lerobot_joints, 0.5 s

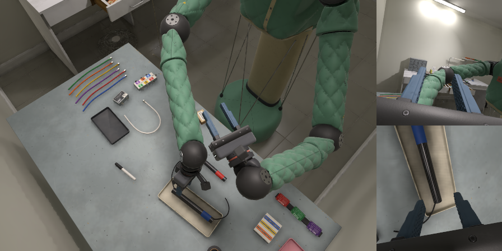R joints 80 -13 -93 48 -112 72 -37, 913 359 122, 29 6 -96, 93 21 30, 49. L joints 40 38 -9 90 147 -86 -56, 771 341 484, -21 -95 25, -98 21 0, 45. Torso joints 743. Camera 1049 592 1072, -29 -39 -87, -77 63 -3
{"right_j1.pos": 79.5, "right_j2.pos": -13.4, "right_j3.pos": -92.5, "right_j4.pos": 48.1, "right_j5.pos": -111.8, "right_j6.pos": 71.9, "right_j7.pos": -37.1, "right_grip.pos": 45, "left_j1.pos": 39.8, "left_j2.pos": 37.7, "left_j3.pos": -8.6, "left_j4.pos": 90.1, "left_j5.pos": 146.6, "left_j6.pos": -85.5, "left_j7.pos": -56.1, "left_grip.pos": 41, "t1.pos": 742.7}

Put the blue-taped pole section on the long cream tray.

{"right_j1.pos": 79.9, "right_j2.pos": -13.3, "right_j3.pos": -92.3, "right_j4.pos": 48.6, "right_j5.pos": -111.5, "right_j6.pos": 72.5, "right_j7.pos": -37.0, "right_grip.pos": 45, "left_j1.pos": 39.8, "left_j2.pos": 37.7, "left_j3.pos": -8.6, "left_j4.pos": 90.1, "left_j5.pos": 146.6, "left_j6.pos": -85.6, "left_j7.pos": -56.1, "left_grip.pos": 41, "t1.pos": 742.7}
